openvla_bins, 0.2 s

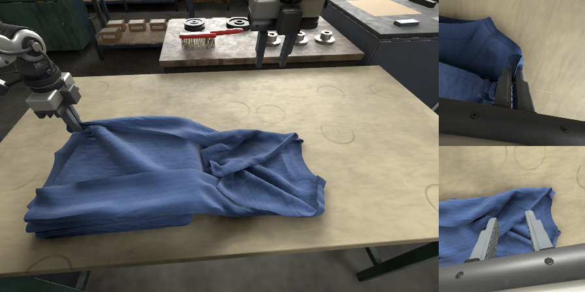R 107 -179 429, -1 52 85, 100 -6 5, 39. L -374 -54 545, 0 66 75, -8 -75 66, 4. Base. Head 0 49. Camera 1256, 0 -66 -75

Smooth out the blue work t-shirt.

128 128 128 128 128 128 90 130 131 130 128 128 128 6 128 128 128 128 128
